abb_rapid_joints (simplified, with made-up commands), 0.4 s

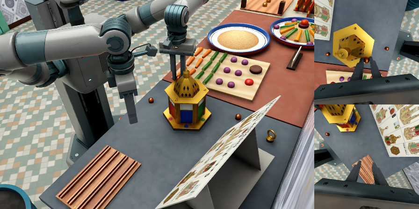R joints 138 31 -120 85 -51 93 -11, 603 -219 240, 0 0 -100, 82 -58 0, 42. L joints 119 29 -95 105 -63 93 9, 529 104 151, 0 0 -100, -92 -40 0, 23. Torso joints 486. Base. Camera 1076 -572 794, -53 52 -67, 75 66 -8
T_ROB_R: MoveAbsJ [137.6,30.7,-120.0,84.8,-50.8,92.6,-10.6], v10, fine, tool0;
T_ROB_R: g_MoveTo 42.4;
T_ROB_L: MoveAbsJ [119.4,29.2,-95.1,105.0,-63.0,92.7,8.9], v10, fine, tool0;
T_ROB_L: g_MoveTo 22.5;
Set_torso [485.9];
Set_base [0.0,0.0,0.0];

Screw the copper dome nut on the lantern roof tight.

T_ROB_R: MoveAbsJ [137.6,30.7,-120.0,84.7,-50.7,92.7,-10.7], v10, fine, tool0;
T_ROB_L: MoveAbsJ [121.5,28.9,-97.9,104.8,-61.6,90.8,23.7], v30, fine, tool0;
T_ROB_L: g_MoveTo 37.5;
Set_base [-0.1,0.1,0.0];
